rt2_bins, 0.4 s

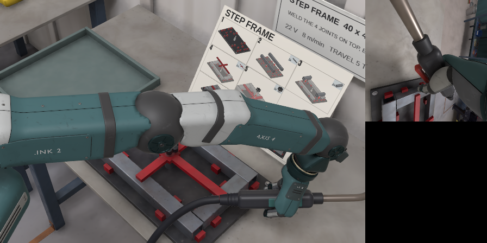R 385 -500 983, 41 47 -78, -88 -4 -48, 10, tips 13 28 126, 17 63 126, 5 42 101. Base. Camera -246 -461 1886, 66 17 -73, 26 -97 1

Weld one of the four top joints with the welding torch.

0 120 140 114 128 128 128 255 128 128 128 128 128 128 128 128 128 128 128 128
